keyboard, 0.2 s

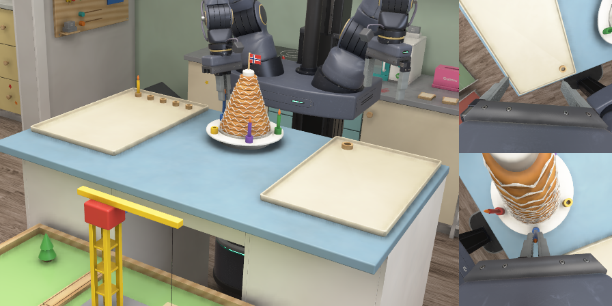R 12 600 1854, 11 98 -13, -77 0 -64, 9. L 410 486 1622, 0 100 0, -49 0 87, 110. Base. Camera 704, 2 39 92, 100 -5 0

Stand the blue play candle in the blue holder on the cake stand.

R> a1 f11 x2
